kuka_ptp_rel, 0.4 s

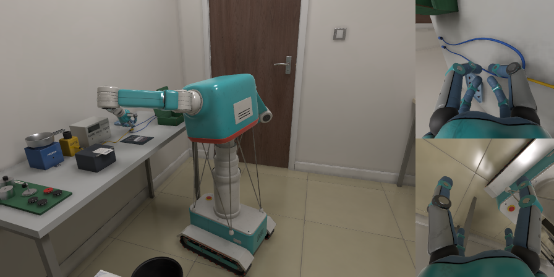R joints -11 43 -39 129 19 -87 -41, 177 -273 489, 0 0 -100, 0 100 0, 126, tips 0 -73 123, 72 0 123, 0 72 123, -72 0 123. L joints 90 76 -92 100 136 -38 -13, 527 214 802, 18 -68 -71, -81 31 -50, 20, tips 0 18 121, 16 0 120, 0 -16 120, -16 0 120. Torso joints 266. Base. Camera -729 1184 1277, 55 -76 -36, -82 -57 -4

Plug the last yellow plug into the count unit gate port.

R: PTP_REL {A1 0.03, A2 -0.02, A3 -0.01, A4 0.02, A5 -0.01, A6 -0.06, A7 0.02}
L: PTP_REL {A1 -2.00, A2 -2.17, A3 -0.21, A4 -0.86, A5 -0.89, A6 2.16, A7 -0.47}
L: GRIP(29.6)
L: SET_thumb({thumb_x 0.0, thumb_y 10.0, thumb_z 5.1})
L: SET_index({index_x 14.8, index_y 0.0, index_z 7.3})
L: SET_middle({middle_x 0.0, middle_y -13.7, middle_z 7.3})
L: SET_ring({ring_x -13.7, ring_y 0.0, ring_z 7.3})
